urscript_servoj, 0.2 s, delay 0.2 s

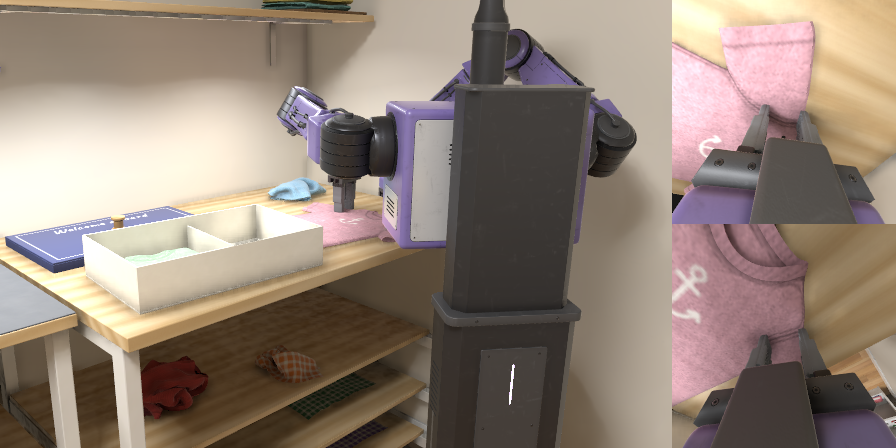R joints 130 -14 39 89 -15 -55 63, 448 55 14, 0 0 -100, 15 -99 0, 41. L joints 100 17 58 54 90 87 -127, 646 165 14, 0 0 -100, 74 -68 0, 41. Torso joints 657. Base. Camera -1089 424 455, 95 -13 -27, -13 -99 1
servoj([2.2696, -0.2442, 0.6847, 1.5593, -0.2662, -0.9531, 1.1062]) # right
rq_move(144) # right
servoj([1.7454, 0.2902, 1.0126, 0.9369, 1.5729, 1.5196, -2.2223]) # left
rq_move(144) # left
set_torso([0.657])
set_base([0.000, 0.000, 0.0000])

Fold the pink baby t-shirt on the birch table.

servoj([2.2653, -0.2458, 0.6816, 1.5584, -0.2695, -0.9462, 1.1043]) # right
rq_move(171) # right
servoj([1.7402, 0.2868, 1.0122, 0.9307, 1.5726, 1.5168, -2.2230]) # left
rq_move(171) # left
set_base([0.000, 0.000, -0.0005])
